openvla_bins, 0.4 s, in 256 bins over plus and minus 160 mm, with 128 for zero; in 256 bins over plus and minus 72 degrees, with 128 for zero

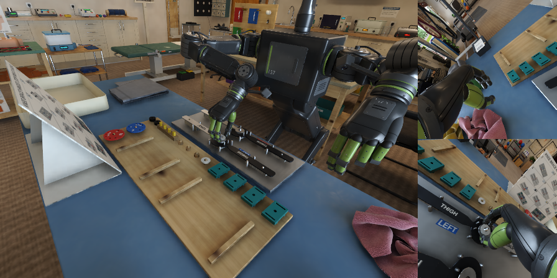R 46 -11 734, -7 84 53, -75 31 -59, 25, tips 15 27 124, 24 67 125, 7 67 125, -10 41 58, -21 41 53. L 269 47 423, -4 84 54, 75 -34 57, 24, tips 15 -27 125, 24 -67 125, 6 -67 125, -10 -40 66, -21 -39 60. Base. Camera 440, 4 -84 -55

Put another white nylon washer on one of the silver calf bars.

128 128 128 128 128 128 87 128 125 128 128 130 128 128 131 128 128 128 128 128 128 129 128 128 128 128 128 128 64 128 128 128 128 128 128 128 128 128 128 128 128 128 128 128 128 128 128
